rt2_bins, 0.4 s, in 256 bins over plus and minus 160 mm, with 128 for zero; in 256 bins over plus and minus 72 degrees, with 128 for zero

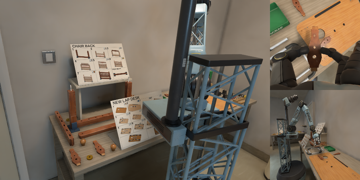R 541 -395 945, 38 -30 -87, -44 -89 12, 32, tips 0 -30 159, 30 126 155, 0 26 160, -30 129 153. Base. Camera -628 640 1469, 85 -38 -35, -39 -92 6

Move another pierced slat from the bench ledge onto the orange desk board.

0 120 64 88 127 126 110 225 128 128 128 128 128 128 128 128 128 128 128 128 128 128 128
